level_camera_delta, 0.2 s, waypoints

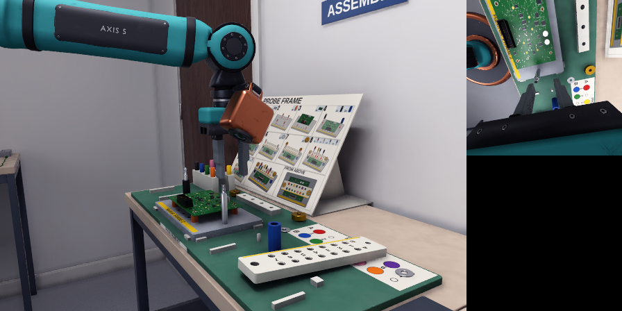R -7 137 676, 0 100 1, 88 0 47, 38. Camera 265, -1 16 99, 100 3 0

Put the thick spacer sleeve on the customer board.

R537522442499500500500
